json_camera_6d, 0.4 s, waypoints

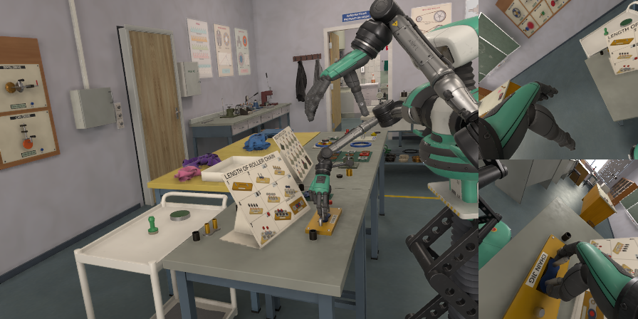R 336 198 1436, 9 97 22, -42 23 -88, 54, tips 15 12 124, 24 80 125, 6 82 125, -10 43 56, -22 42 51. L 221 -104 822, 9 97 21, 98 -5 -19, 96, tips 15 12 123, 21 -106 124, 4 -106 125, -13 -107 122, -28 -104 102. Base. Camera 584, -9 -97 -22
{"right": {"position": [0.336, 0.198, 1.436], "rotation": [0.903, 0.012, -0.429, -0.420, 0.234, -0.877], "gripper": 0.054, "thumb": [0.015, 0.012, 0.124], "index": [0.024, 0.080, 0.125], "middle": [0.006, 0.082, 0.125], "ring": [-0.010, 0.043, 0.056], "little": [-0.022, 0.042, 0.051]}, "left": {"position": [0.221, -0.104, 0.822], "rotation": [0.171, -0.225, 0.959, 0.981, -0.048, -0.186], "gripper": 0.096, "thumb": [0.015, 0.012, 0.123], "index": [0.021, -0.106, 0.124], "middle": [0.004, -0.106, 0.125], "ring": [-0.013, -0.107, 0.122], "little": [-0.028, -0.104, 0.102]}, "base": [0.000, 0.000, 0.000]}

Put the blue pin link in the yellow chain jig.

{"right": {"position": [0.336, 0.203, 1.438], "rotation": [0.907, 0.020, -0.420, -0.412, 0.236, -0.880], "gripper": 0.040, "thumb": [0.016, 0.024, 0.123], "index": [0.023, 0.076, 0.125], "middle": [0.006, 0.075, 0.124], "ring": [-0.010, 0.043, 0.055], "little": [-0.022, 0.042, 0.051]}, "left": {"position": [0.221, -0.104, 0.822], "rotation": [0.170, -0.229, 0.958, 0.981, -0.050, -0.186], "gripper": 0.096, "thumb": [0.015, 0.012, 0.123], "index": [0.021, -0.106, 0.124], "middle": [0.004, -0.106, 0.125], "ring": [-0.013, -0.107, 0.122], "little": [-0.028, -0.104, 0.102]}, "base": [0.000, -0.001, 0.000]}
